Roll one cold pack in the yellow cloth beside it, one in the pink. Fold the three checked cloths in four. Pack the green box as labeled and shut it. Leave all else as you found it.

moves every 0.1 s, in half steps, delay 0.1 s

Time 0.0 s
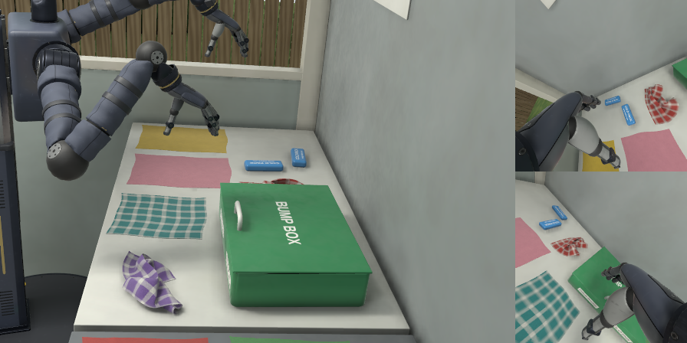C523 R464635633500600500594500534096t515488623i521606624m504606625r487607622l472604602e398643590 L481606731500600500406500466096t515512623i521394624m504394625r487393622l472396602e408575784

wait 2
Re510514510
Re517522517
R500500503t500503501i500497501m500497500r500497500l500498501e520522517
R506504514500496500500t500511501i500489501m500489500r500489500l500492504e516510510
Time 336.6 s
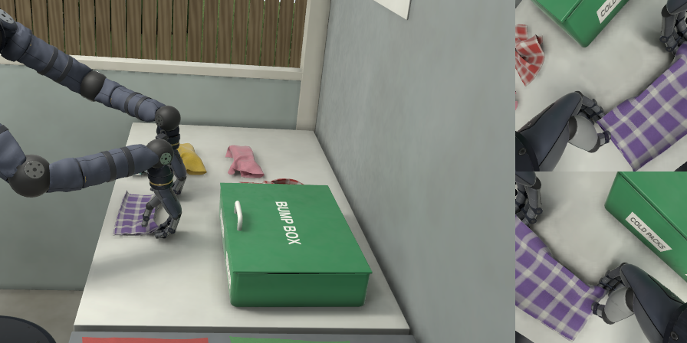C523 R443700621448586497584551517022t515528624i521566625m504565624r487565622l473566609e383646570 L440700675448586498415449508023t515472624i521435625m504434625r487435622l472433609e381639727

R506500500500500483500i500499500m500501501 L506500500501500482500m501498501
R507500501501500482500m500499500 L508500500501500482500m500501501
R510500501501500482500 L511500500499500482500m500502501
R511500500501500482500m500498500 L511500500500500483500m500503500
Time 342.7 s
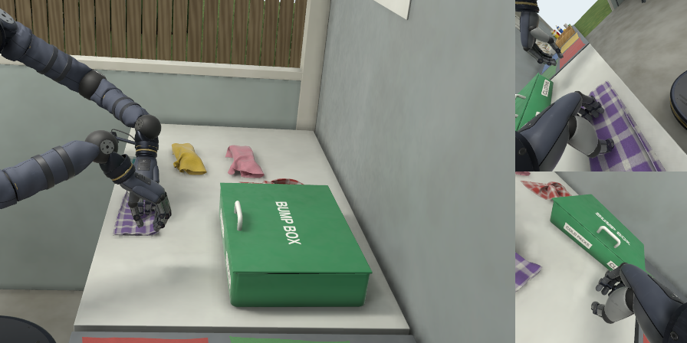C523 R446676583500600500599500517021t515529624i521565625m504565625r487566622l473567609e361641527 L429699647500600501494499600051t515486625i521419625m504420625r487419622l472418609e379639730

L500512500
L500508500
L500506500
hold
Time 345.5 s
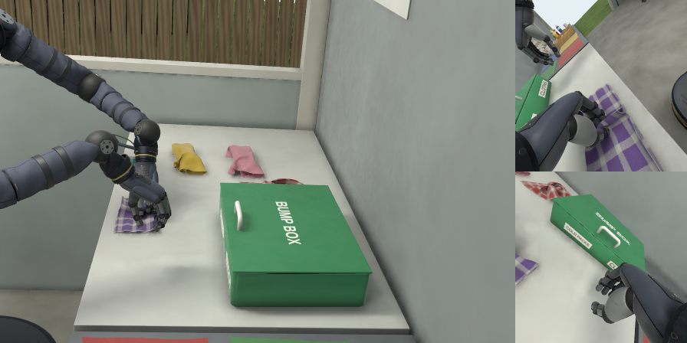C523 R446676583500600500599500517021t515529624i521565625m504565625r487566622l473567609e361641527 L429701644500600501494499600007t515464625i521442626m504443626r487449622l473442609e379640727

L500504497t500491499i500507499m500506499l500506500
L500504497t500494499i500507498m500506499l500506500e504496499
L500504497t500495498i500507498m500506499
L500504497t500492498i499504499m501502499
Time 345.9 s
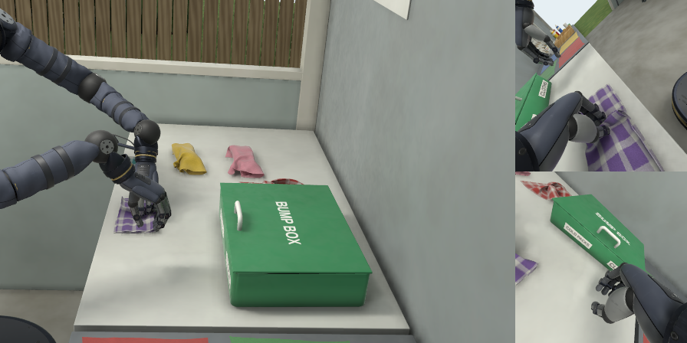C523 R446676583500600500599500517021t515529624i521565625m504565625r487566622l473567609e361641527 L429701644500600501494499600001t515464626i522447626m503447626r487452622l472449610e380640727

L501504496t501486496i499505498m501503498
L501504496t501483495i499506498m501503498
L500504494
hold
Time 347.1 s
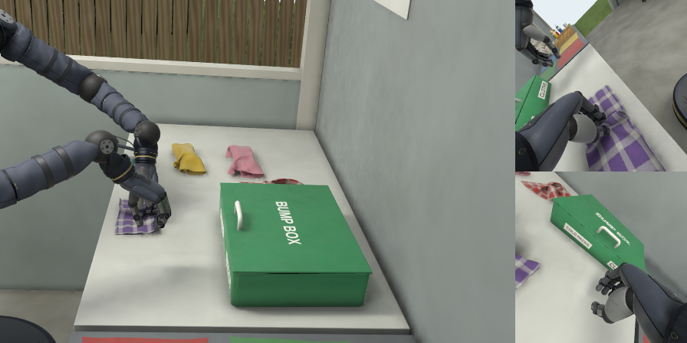C523 R446676583500600500599500517021t515529624i521565625m504565625r487566622l473567609e361641527 L430701642500600501494499600001t515463626i522447626m504448626r487453622l473451609e381640725

hold
L500502500t501483495i499508497
L500498500t502477492i498511496m500506497
L500490500
L500484500t502476491
L500476500i499512495m501507497
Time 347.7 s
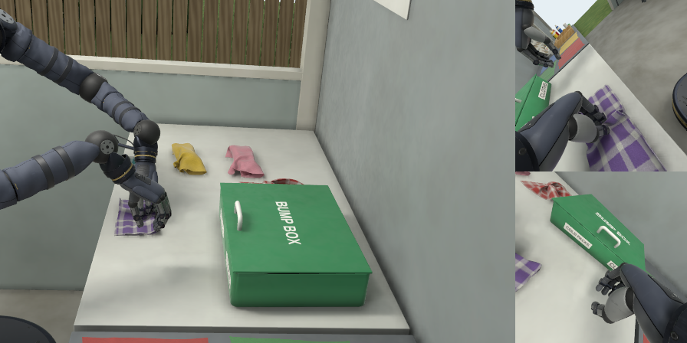C523 R446676583500600500599500517021t515529624i521565625m504565625r487566622l473567609e361641527 L429700642500600501494499600000t515462626i520447626m504448626r487453622l473451609e381639725

L500474500
L501472501
L501472501
L500470500500498500500
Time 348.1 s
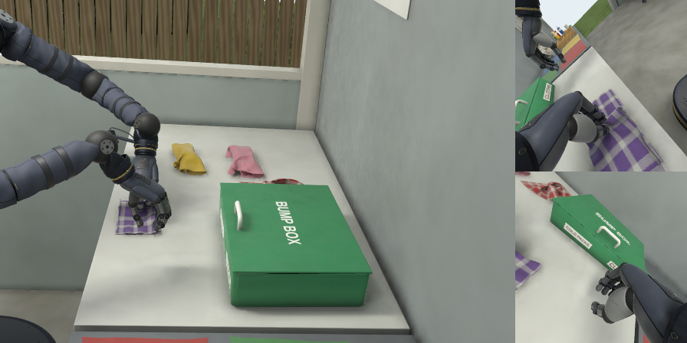C523 R446676583500600500599500517021t515529624i521565625m504565625r487566622l473567609e361641527 L430694642500600501494499600000t515462626i520447626m504447626r487453622l473451609e382638727

L500468500
L500466503500496500500
L500464503499496501500
L499462504499496501500
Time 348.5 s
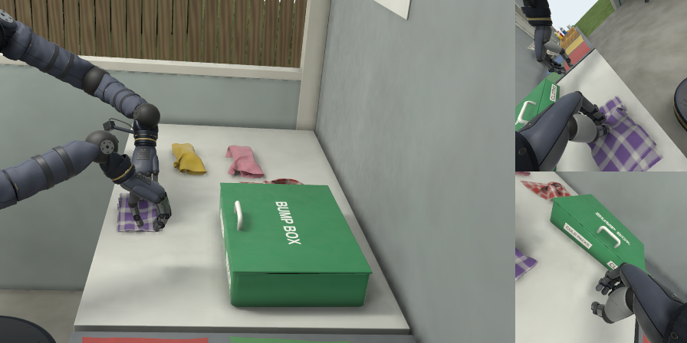C523 R446676583500600500599500517021t515529624i521565625m504565625r487566622l473567609e361641527 L430688642500600501491499600000t515462626i520447626m504447626r487453622l473451609e382635728

L501460504500496500500
L500458506500496500500
L500456506e507476513
L500456506500496500500
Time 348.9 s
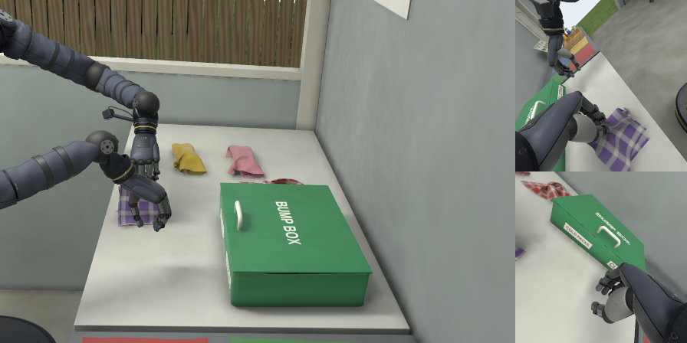C523 R446676583500600500599500517021t515529624i521565625m504565625r487566622l473567609e361641527 L430679643500600500488500599000t515462626i520447626m504447626r487453622l473451609e383632731

L499460504
L500468503500498500500
L500476503
hold
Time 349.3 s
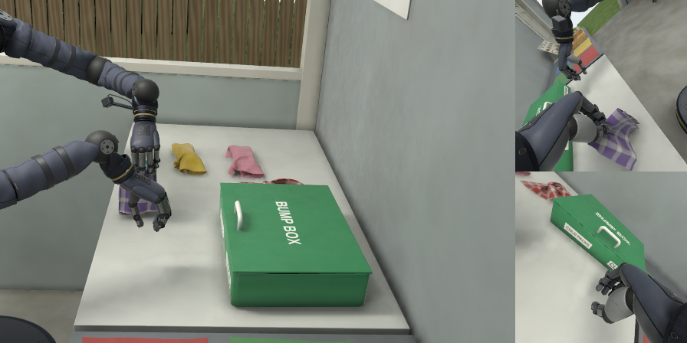C523 R446676583500600500599500517021t515529624i521565625m504565625r487566622l473567609e361641527 L430671644500600500487500599000t515462626i520447626m504447626r487453622l473451609e384628733

L500496500
hold
L500498500
hold
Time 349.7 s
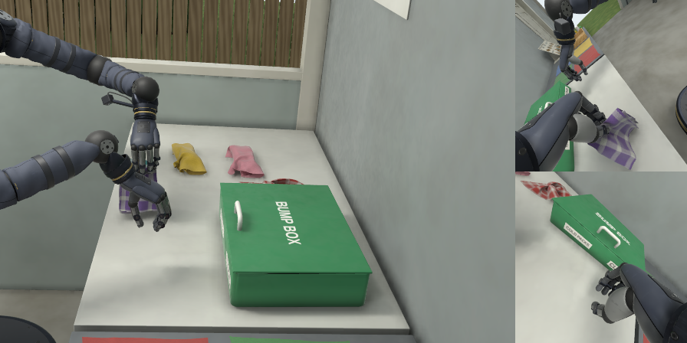C523 R446676583500600500599500517021t515529624i521565625m504565625r487566622l473567609e361641527 L430670644500600500487500599000t515462626i520447626m504447626r487453622l473451609e384627733

hold
hold
hold
hold
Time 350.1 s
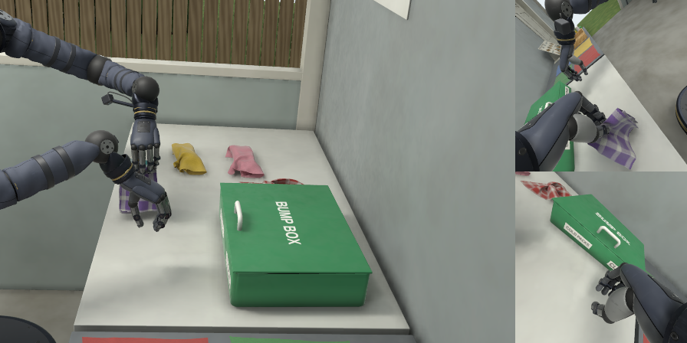C523 R446676583500600500599500517021t515529624i521565625m504565625r487566622l473567609e361641527 L430670644500600500487500599000t515462626i520447626m504447626r487453622l473451609e384627733

hold
hold
hold
hold
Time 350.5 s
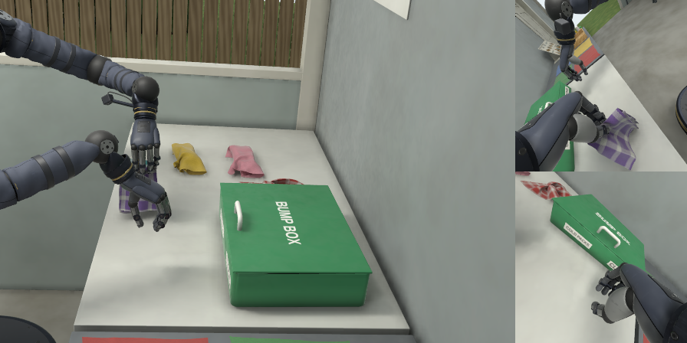C523 R446676583500600500599500517021t515529624i521565625m504565625r487566622l473567609e361641527 L430670644500600500487500599000t515462626i520447626m504447626r487453622l473451609e384627733

hold
hold
hold
hold
L497498511
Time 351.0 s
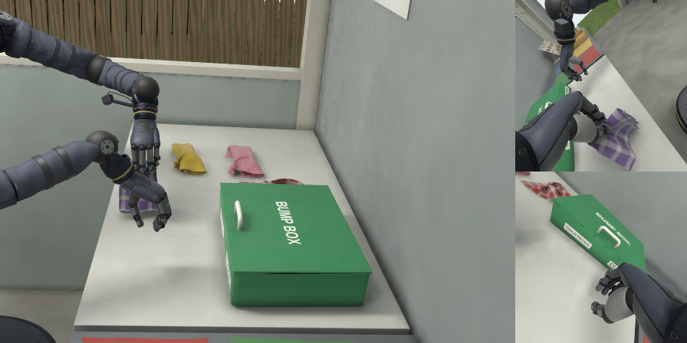C523 R446676583500600500599500517021t515529624i521565625m504565625r487566622l473567609e361641527 L430670644500600500487500599000t515462626i520447626m504447626r487453622l473451609e384627733

L494494523
L492490537
L489488548500502500500
L486486557
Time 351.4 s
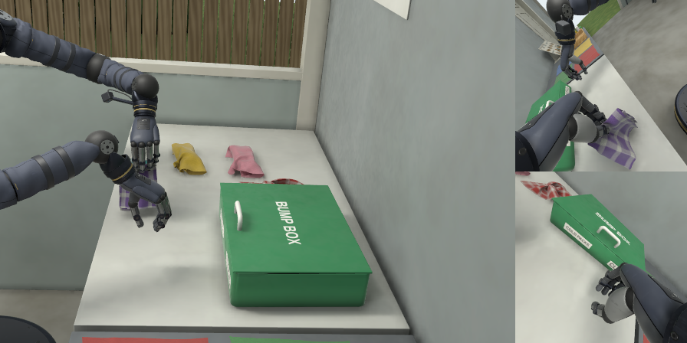C523 R446676583500600500599500517021t515529624i521565625m504565625r487566622l473567609e361641527 L429669648500600500487500599000t515462626i520447626m504447626r487453622l473451609e382627737

L486486559500504500500
L486488562
L486492562
L484494561500502500500
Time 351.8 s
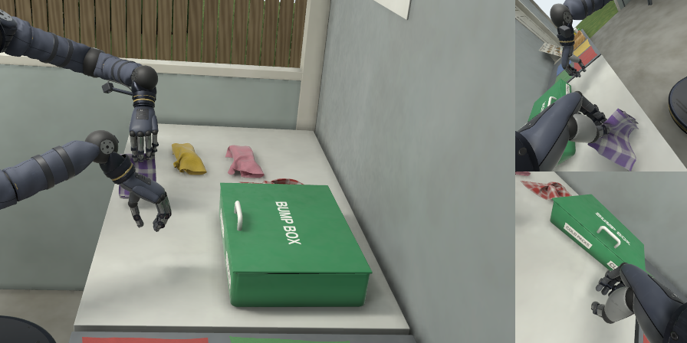C523 R446676583500600500599500517021t515529624i521565625m504565625r487566622l473567609e361641527 L426666661501600500489500599000t515462626i520447626m504447626r487453622l473451609e376624746

L483496562
L483496562500502503500e463480540
L484496564
L486498562
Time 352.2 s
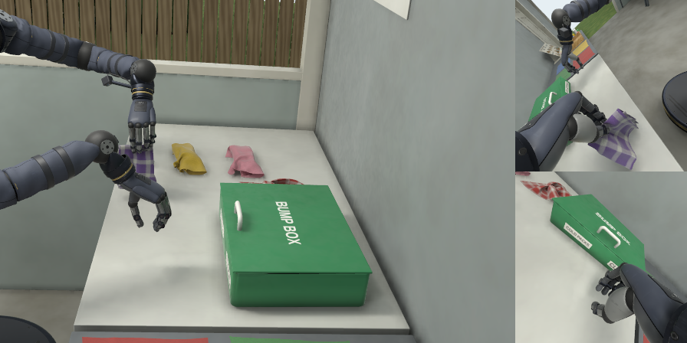C523 R446676583500600500599500517021t515529624i521565625m504565625r487566622l473567609e361641527 L422665674500600500490500599000t515462626i520447626m504447626r487453622l473451609e368621755

L483498562
L483498562
L484498564
L484498564500502500500
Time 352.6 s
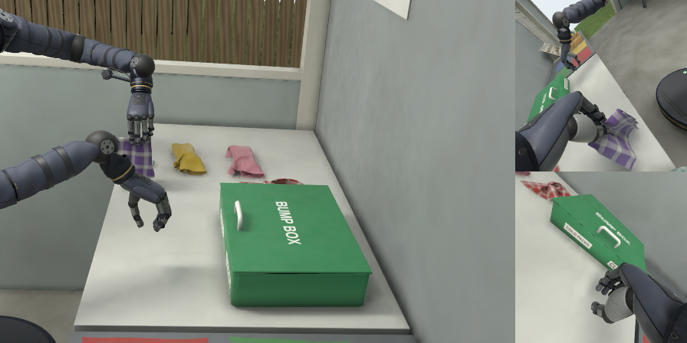C523 R446676583500600500599500517021t515529624i521565625m504565625r487566622l473567609e361641527 L419665688500600500490500600000t515462626i520447626m504447626r487453622l473451609e359618762

L484498564
L483498562
L483500562
L484498564
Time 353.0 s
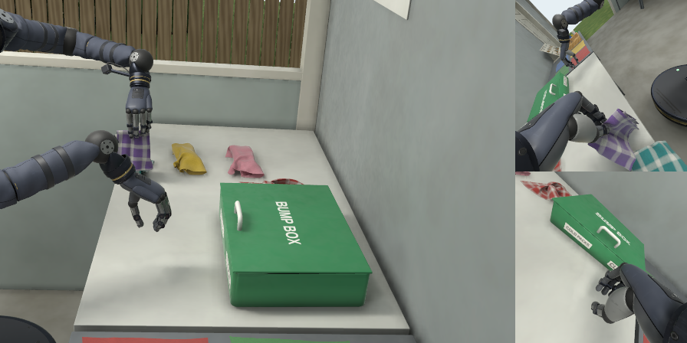C523 R446676583500600500599500517021t515529624i521565625m504565625r487566622l473567609e361641527 L415664701500600500491500600000t515462626i520447626m504447626r487453622l473451609e350614768

L483500562
L483500562
L484500564
L484500564
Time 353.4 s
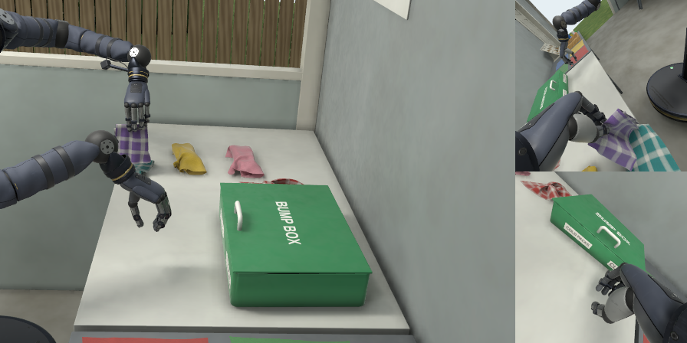C523 R446676583500600500599500517021t515529624i521565625m504565625r487566622l473567609e361641527 L412664714500600500491500600000t515462626i520447626m504447626r487453622l473451609e342609771

L484502561
L486506562
L486508562501502501500
L484510558
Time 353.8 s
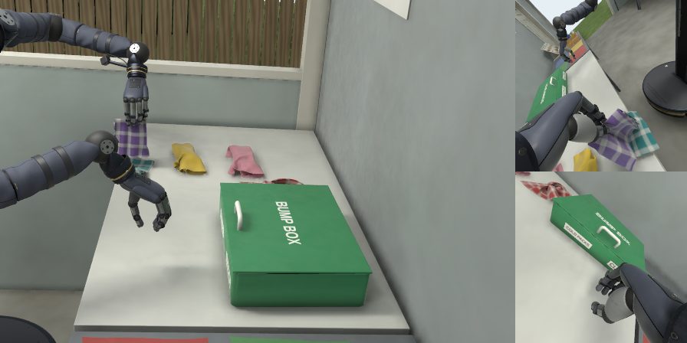C523 R446676583500600500599500517021t515529624i521565625m504565625r487566622l473567609e361641527 L409665728500600500491500600000t515462626i520447626m504447626r487453622l473451609e336605774

L487510552
L490508541
L493504530
L496502516
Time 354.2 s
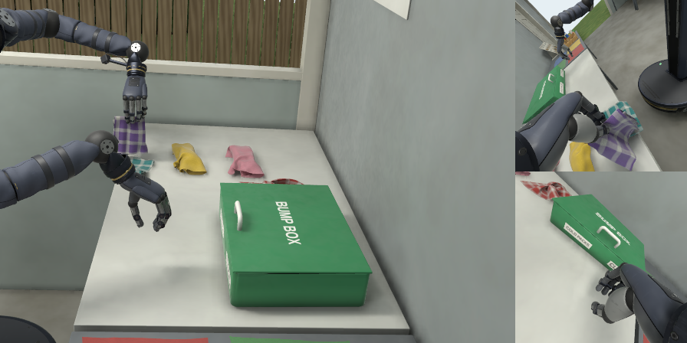C523 R446676583500600500599500517021t515529624i521565625m504565625r487566622l473567609e361641527 L406667739500600500492500600000t515462626i520447626m504447626r487453622l473451609e332602775

hold
hold
hold
hold
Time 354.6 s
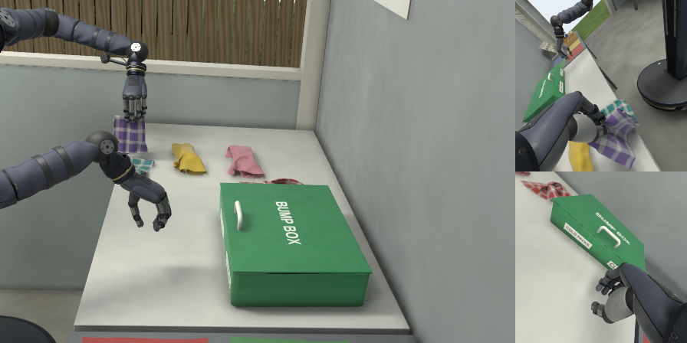C523 R446676583500600500599500517021t515529624i521565625m504565625r487566622l473567609e361641527 L405667741499600500492500600000t515462626i520447626m504447626r487453622l473451609e332602775

hold
L501500499
hold
hold
hold
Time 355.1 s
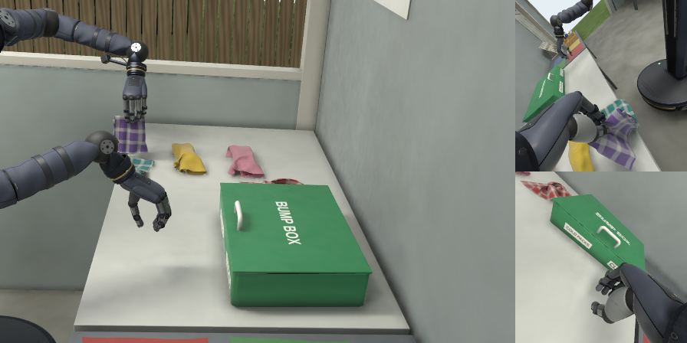C523 R446676583500600500599500517021t515529624i521565625m504565625r487566622l473567609e361641527 L406667741499600500492500600000t515462626i520447626m504447626r487453622l473451609e332602775

hold
hold
hold
hold
hold
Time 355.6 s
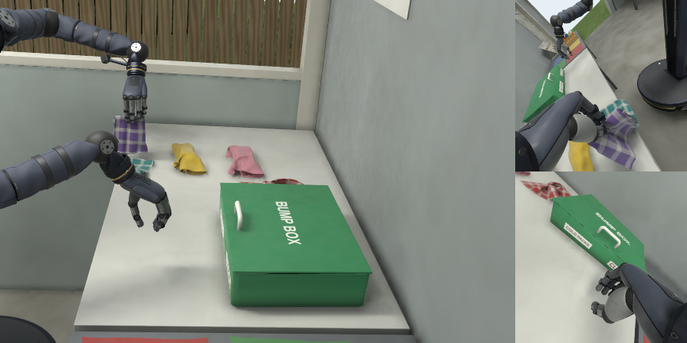C523 R446676583500600500599500517021t515529624i521565625m504565625r487566622l473567609e361641527 L406667741499600500492500600000t515462626i520447626m504447626r487453622l473451609e332602775

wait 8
L500504497501500499500
L500508494504500499500
L500512492508500500500
L501516487510500501500
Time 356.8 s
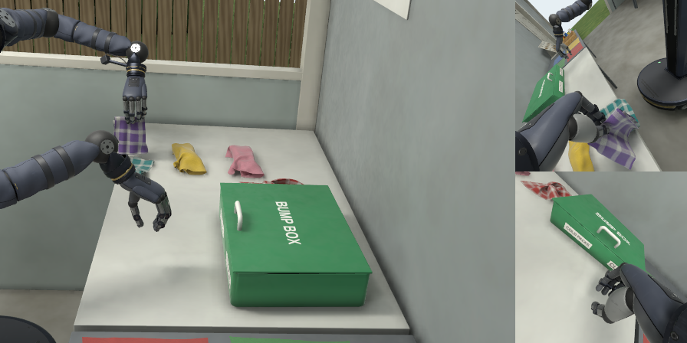C523 R446676583500600500599500517021t515529624i521565625m504565625r487566622l473567609e361641527 L406668741500600502492498600000t515462626i520447626m504447626r487453622l473451609e332602775

L501520484511500500500
L501524482513500501500
L500526477516500501500
L503526475514500500500
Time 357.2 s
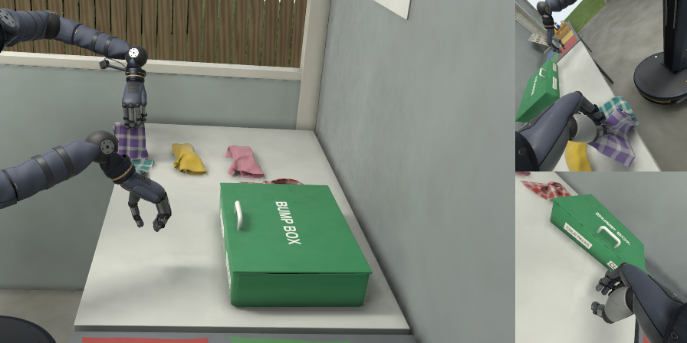C523 R446676583500600500599500517021t515529624i521565625m504565625r487566622l473567609e361641527 L406673737499599511492489599000t515462626i520447626m504447626r487453622l473451609e334605774

L501524473514500500500e520510494
L501524470514500500500e520510494
L503524472516500501500
L501526470514500503500
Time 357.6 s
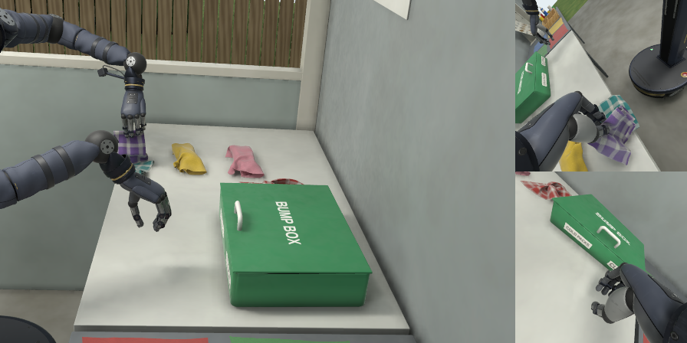C523 R446676583500600500599500517021t515529624i521565625m504565625r487566622l473567609e361641527 L406678733499598521492479597000t515462626i520447626m504447626r487453622l473451609e337607773

L501526470516500501500
L503526469517500500500
L503526469518500501500
L503524469518500501500
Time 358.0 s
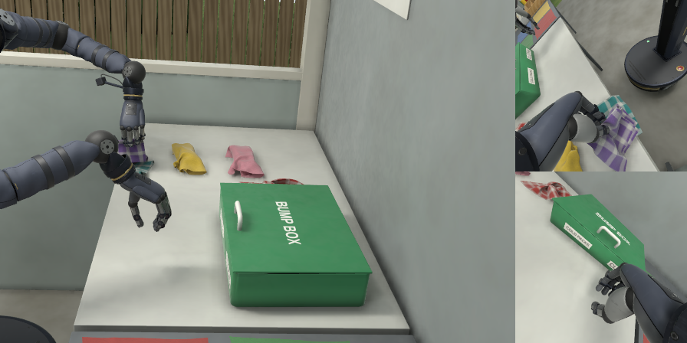C523 R446676583500600500599500517021t515529624i521565625m504565625r487566622l473567609e361641527 L407683727497595532492468594000t515462626i520447626m504447626r487453622l473451609e342612771

L503524472518500501500
L501526470518500501500
L501524470518500501500
L501522473518500501500
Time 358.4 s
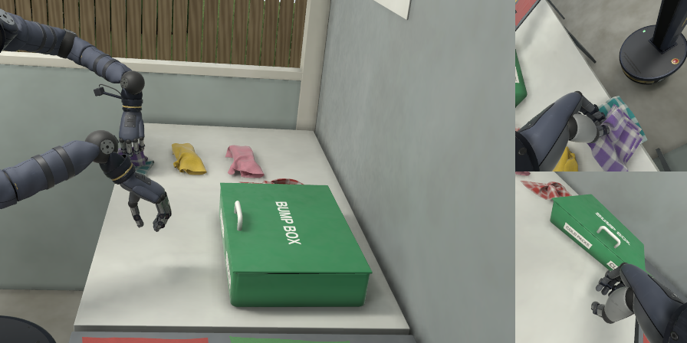C523 R446676583500600500599500517021t515529624i521565625m504565625r487566622l473567609e361641527 L407689721496589545492455589000t515462626i520447626m504447626r487453622l473451609e349617767

L503518475518500501500
L501518476518500501500
L501516476517500500500
L501514479516500501500
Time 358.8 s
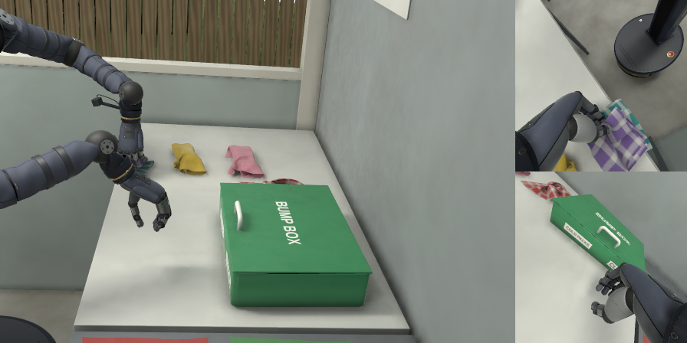C523 R446676583500600500599500517021t515529624i521565625m504565625r487566622l473567609e361641527 L408693716495582556493443582000t515462626i520447626m504447626r487453622l473451609e356623762

L501510484511500500500
L500508489508500500500
hold
hold
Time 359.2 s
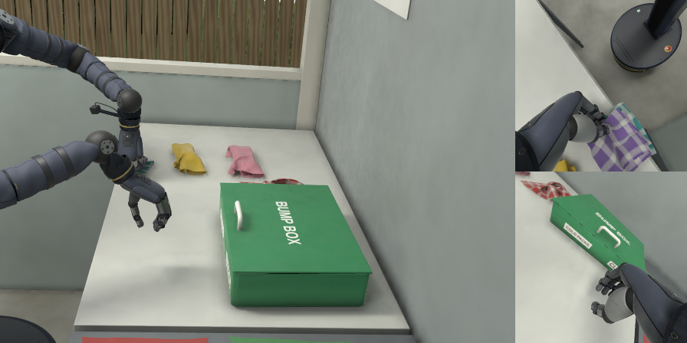C523 R446676583500600500599500517021t515529624i521565625m504565625r487566622l473567609e361641527 L408695713495577564493436577000t515462626i520447626m504447626r487453622l473451609e361626758

hold
hold
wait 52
L500500500497500500500
L500500500494500500500t502482493i500508496m500503497r500497500l499497500
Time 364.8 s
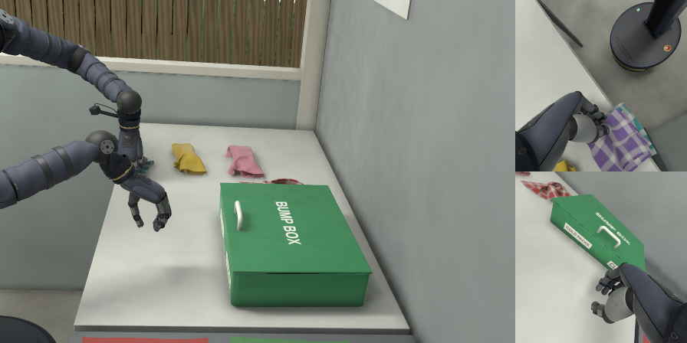C523 R446676583500600500599500517021t515529624i521565625m504565625r487566622l473567609e361641527 L408695712495577564493436576000t515462626i520447626m504447626r487453622l473451609e361626758

L499500499489500500500t501495497i501498499m500496499r500491500l499490501
L499500499484500499500t500507499i501489500m500489499r500488500l499484500
L499500499483500497500t500510499i500489499m500489499r500485501
L500500497482500499500t500512500i500490500m500491500r500490500l501493499
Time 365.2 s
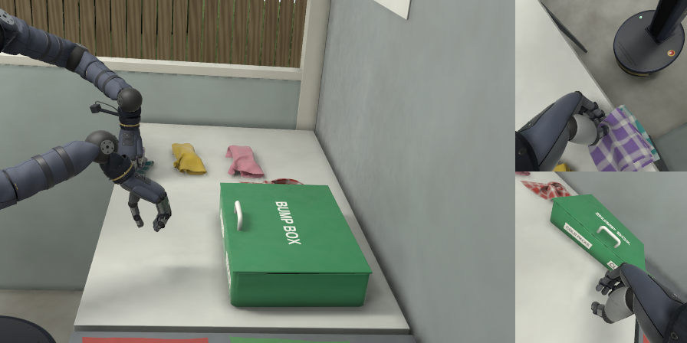C523 R446676583500600500599500517021t515529624i521565625m504565625r487566622l473567609e361641527 L408695712495582557493443582007t515463624i521441626m504441625r487443621l472440610e359625759

L500498497482500499500t500506500i500496500m500496500l501495500
L500498497482500499500t500502500m500499500l501497500
L499498496482500499500i500501500m500501500
L500498497482500499500
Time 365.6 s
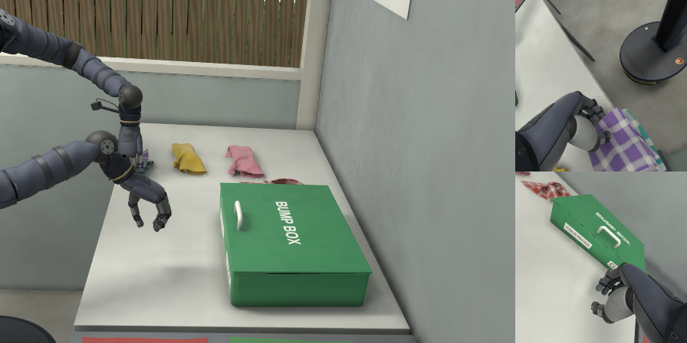C523 R446676583500600500599500517021t515529624i521565625m504565625r487566622l473567609e361641527 L408695711496589545492455589022t515472624i521434626m504435625r487435621l473433609e355624762

L501496496482500499500
L501494496484500499500
L500494497487500499500
L500496497490500499500
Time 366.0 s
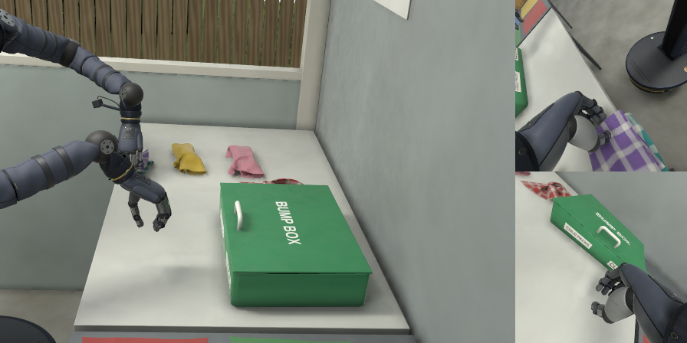C523 R446676583500600500599500517021t515529624i521565625m504565625r487566622l473567609e361641527 L408695709497594534492466594021t515472624i521435625m504435625r487435621l473433609e352623764

hold
hold
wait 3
L497500500
hold
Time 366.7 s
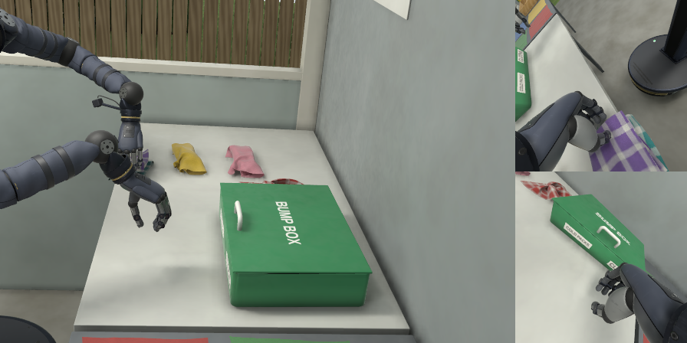C523 R446676583500600500599500517021t515529624i521565625m504565625r487566622l473567609e361641527 L408694709498595531492469595021t515472624i521435625m504435625r487435621l473433609e351622765

hold
hold
L501494499497500500500t500505500i500495500m500495500r500494500l500495500
L500486497494500500500
L500478494490500499500
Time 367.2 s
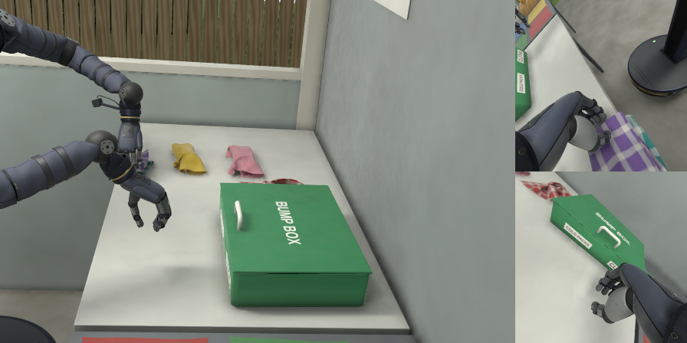C523 R446676583500600500599500517021t515529624i521565625m504565625r487566622l473567609e361641527 L408694709498595530492470595026t515474624i521433625m504433625r487432621l473430609e350622765

L499472493487500499500m500498500
L500472494484500499500
L501474499484496499500
L500478503487484499500
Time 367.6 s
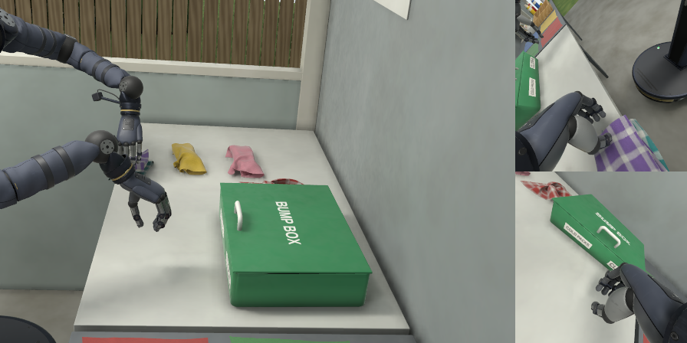C523 R446676583500600500599500517021t515529624i521565625m504565625r487566622l473567609e361641527 L408689707499598522492478597031t515476624i521430625m504430625r487429621l473428609e348620766

L500480506493474499500
L499482510496468499500
L500484514496466499500
L501486518496464499500
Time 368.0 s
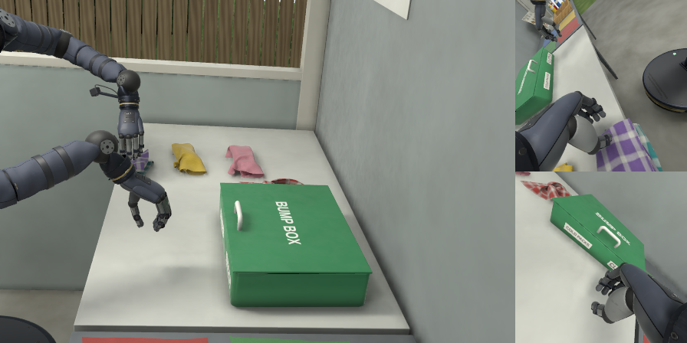C523 R446676583500600500599500517021t515529624i521565625m504565625r487566622l473567609e361641527 L408684708497599515475485596031t515476624i521430625m504430625r487429621l473428609e344617769

L500486520494466497500
L500488523494466497500
L499488524497466497500
L499490524497466497500
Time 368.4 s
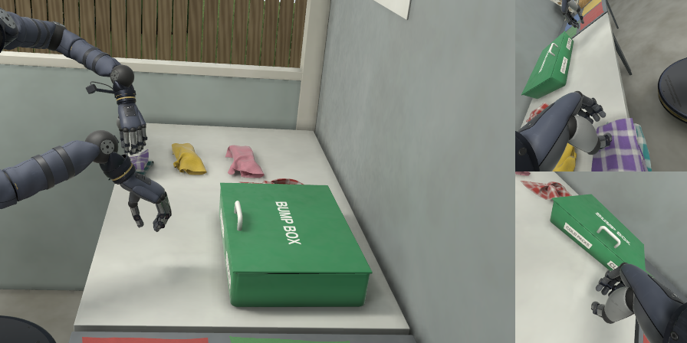C523 R446676583500600500599500517021t515529624i521565625m504565625r487566622l473567609e361641527 L408682712495599510452489587031t515476624i521430625m504430625r487429621l473428609e338611772

L500492523496466499500
L500494523496466499500
L499498521497466497500
L499500518497466497500
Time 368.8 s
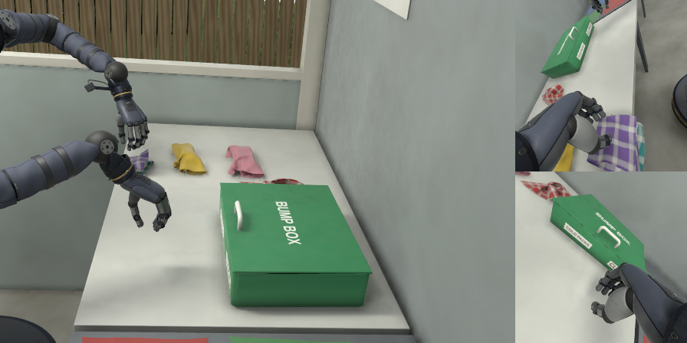C523 R446676583500600500599500517021t515529624i521565625m504565625r487566622l473567609e361641527 L408680717494600506431491572031t515476624i521430625m504430625r487429621l473428609e332606774

L500500517497466497500
L500500514499466496500
L500500514499466496500
L499502516500464497500
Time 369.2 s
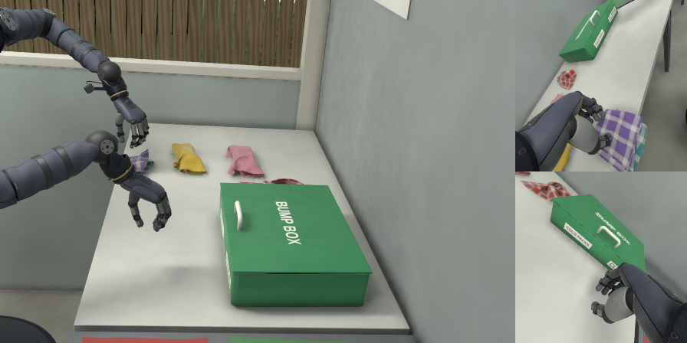C523 R446676583500600500599500517021t515529624i521565625m504565625r487566622l473567609e361641527 L408680721496600503415495552031t515476624i521430625m504430625r487429621l473428609e329602775

L500504517500464497500
L500504514500466497500
L500506514499466499500
L500506514497464497500
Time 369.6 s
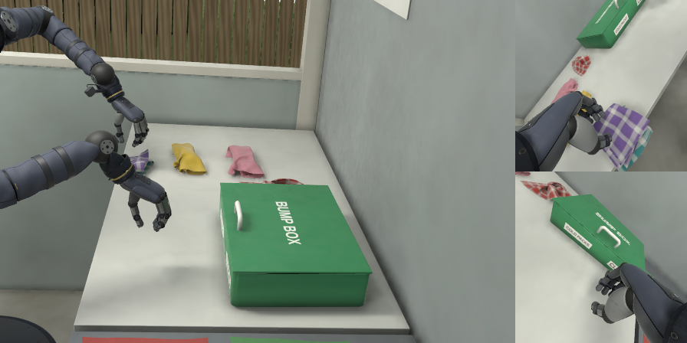C523 R446676583500600500599500517021t515529624i521565625m504565625r487566622l473567609e361641527 L408681724497600502404497529031t515476624i521430625m504430625r487429621l473428609e327601775

L499508513499466496500
L499508513500468497500
L499510510500470497500
L500508508500476497500
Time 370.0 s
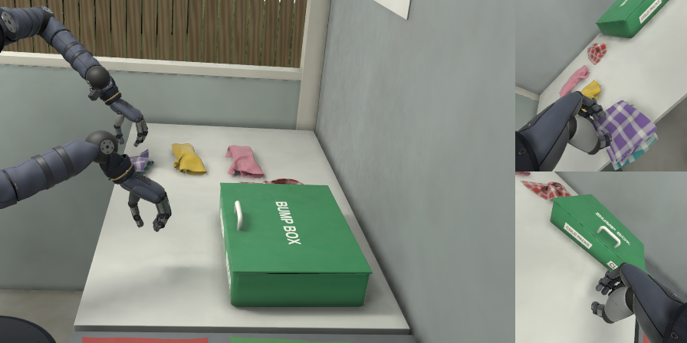C523 R446676583500600500599500517021t515529624i521565625m504565625r487566622l473567609e361641527 L408682727499600500400499505031t515476624i521430625m504430625r487429621l473428609e327601775

L500506506499484499500
L500504503500492500500
hold
hold
